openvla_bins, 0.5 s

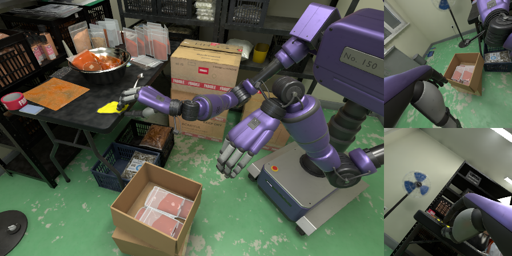R -341 -85 1043, -84 29 45, -51 -69 -52, 20, tips 26 69 218, 37 118 219, 7 113 219, -22 110 213, -48 92 191. L 208 120 878, 7 69 72, 86 -40 31, 168, tips 26 19 216, 37 -182 218, 7 -183 219, -22 -184 213, -49 -181 180. Camera 1402, 3 -73 -68

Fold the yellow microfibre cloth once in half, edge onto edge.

126 115 116 122 147 106 22 128 132 128 128 128 128 128 129 128 128 128 128 128 128 128 128 128 128 128 128 128 255 128 128 128 128 128 128 128 128 128 128 128 128 128 128 128
